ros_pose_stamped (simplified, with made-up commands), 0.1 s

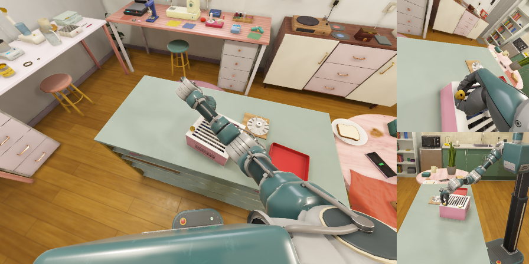R 619 -93 131, 1 1 -100, 29 -96 -1, 20, tips 15 26 124, 24 60 126, 7 60 125, -10 40 65, -22 39 59. Base. Head -5 58. Camera 123 -8 729, 53 -4 -85, -9 -100 0
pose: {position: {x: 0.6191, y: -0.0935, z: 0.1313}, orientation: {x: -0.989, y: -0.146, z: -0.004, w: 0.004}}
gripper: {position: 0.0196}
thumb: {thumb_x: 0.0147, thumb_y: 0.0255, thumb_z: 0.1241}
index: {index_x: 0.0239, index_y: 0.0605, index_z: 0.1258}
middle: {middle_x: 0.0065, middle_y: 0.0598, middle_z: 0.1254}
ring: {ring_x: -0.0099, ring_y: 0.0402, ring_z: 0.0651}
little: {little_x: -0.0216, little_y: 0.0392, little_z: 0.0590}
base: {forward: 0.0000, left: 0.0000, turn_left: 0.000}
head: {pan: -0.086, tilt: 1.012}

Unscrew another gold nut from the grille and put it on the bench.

pose: {position: {x: 0.6196, y: -0.0920, z: 0.1315}, orientation: {x: -0.977, y: -0.215, z: -0.004, w: 0.004}}
gripper: {position: 0.0038}
thumb: {thumb_x: 0.0157, thumb_y: 0.0335, thumb_z: 0.1221}
index: {index_x: 0.0230, index_y: 0.0539, index_z: 0.1239}
middle: {middle_x: 0.0055, middle_y: 0.0554, middle_z: 0.1232}
ring: {ring_x: -0.0099, ring_y: 0.0399, ring_z: 0.0626}
little: {little_x: -0.0205, little_y: 0.0392, little_z: 0.0564}
head: {pan: -0.084, tilt: 1.009}
